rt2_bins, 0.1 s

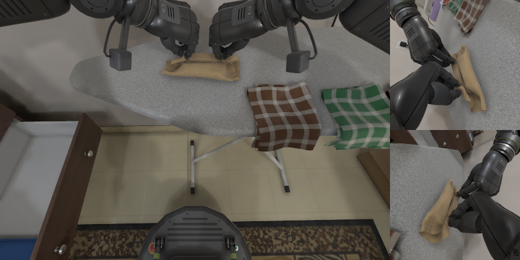R 539 -68 927, 45 1 -89, 7 100 4, 0, tips 15 42 126, 21 54 127, 5 46 125, -12 47 121, -28 48 109. L 544 30 927, 45 0 -89, -9 100 -4, 0, tips 15 -43 124, 21 -55 127, 4 -46 124, -13 -47 122, -28 -49 109. Base. Head 0 49. Camera 179 0 1206, 47 0 -88, 0 -100 0

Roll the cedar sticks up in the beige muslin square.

0 125 129 128 128 122 128 255 128 128 128 128 128 128 128 128 128 128 128 128 128 128 128 125 127 128 128 121 128 255 128 128 128 128 128 128 128 128 128 128 128 128 128 128 128 128 128 128 128 128
